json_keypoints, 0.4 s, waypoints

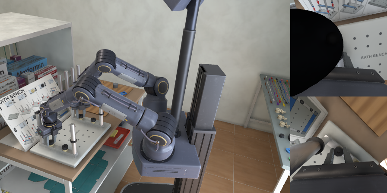R 509 -262 785, 6 -12 -99, -91 -41 0, 29. L 606 1 784, 11 -8 -99, -59 -81 0, 29. Base. Camera 188 979 1618, -5 -88 -47, -100 1 8
{"right": {"points": [502.6, -246.9, 903.6, 531.5, -251.9, 784.7, 487.0, -271.9, 784.8]}, "left": {"points": [592.9, 10.0, 902.5, 592.2, -19.2, 783.6, 620.7, 20.3, 783.7]}, "base": [0.0, 0.0, 0.000]}

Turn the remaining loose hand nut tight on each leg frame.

{"right": {"points": [502.3, -246.6, 903.3, 538.6, -248.9, 784.5, 480.5, -275.3, 784.5]}, "left": {"points": [592.7, 10.2, 902.5, 593.1, -17.0, 783.6, 619.1, 18.4, 783.7]}, "base": [0.0, 0.1, 0.000]}
